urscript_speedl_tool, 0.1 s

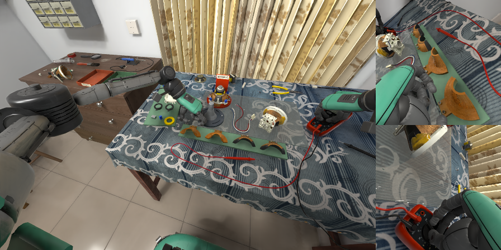R 491 401 372, 38 90 20, -60 8 80, 1, tips 17 39 122, 24 59 125, 6 51 124, -10 41 62, -21 40 55. L -7 439 405, -1 100 -8, -92 2 38, 24, tips 16 -20 107, 17 -74 108, 6 -43 74, -10 -40 66, -21 -39 60. Base. Head 18 36. Camera 469, -5 74 68, 100 6 0

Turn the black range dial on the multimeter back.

speedl(in_tool([0.000, -0.003, -0.017, 0.00, 0.00, 0.00]), a=5) # right
rq_move(255) # right
set_thumb([0.009, 0.013, -0.002]) # right
set_index([0.000, 0.000, 0.000]) # right
set_middle([0.000, 0.000, 0.000]) # right
set_ring([0.000, 0.000, 0.000]) # right
set_little([0.000, 0.000, 0.000]) # right
speedl(in_tool([0.000, 0.000, 0.000, 0.00, 0.00, 0.00]), a=5) # left
rq_move(191) # left
set_thumb([0.000, 0.000, 0.000]) # left
set_index([0.000, 0.000, 0.000]) # left
set_middle([0.000, 0.000, 0.000]) # left
set_ring([0.000, 0.000, 0.000]) # left
set_little([0.000, 0.000, 0.000]) # left
set_base([0.000, 0.000, 0.00])
set_head([0.00, 0.00])
